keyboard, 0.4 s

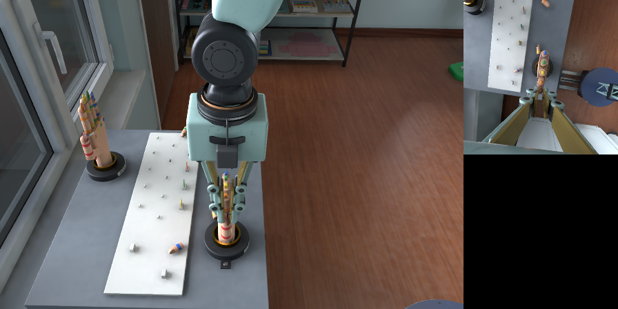R -6 558 454, 0 100 0, 100 0 0, 11. Base. Camera 1544, 0 67 74, 100 -1 0

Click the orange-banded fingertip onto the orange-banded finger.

> a1 r36 w18 q5
